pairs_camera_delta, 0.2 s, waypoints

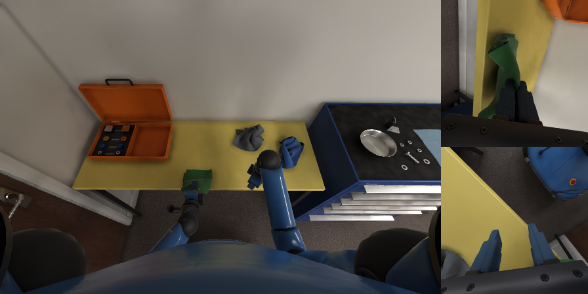R 148 157 820, -8 50 87, -54 71 -46, 44. L -118 177 854, 0 -44 90, 0 -90 -44, 8. Base. Head 0 57. Camera 887, 0 -54 -84

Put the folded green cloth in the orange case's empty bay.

R: position x=+0 y=+0 z=+0 | L: position x=-6 y=-23 z=-18 rotation rx=-4.5 ry=+0.0 rz=+0.0 grip=-8
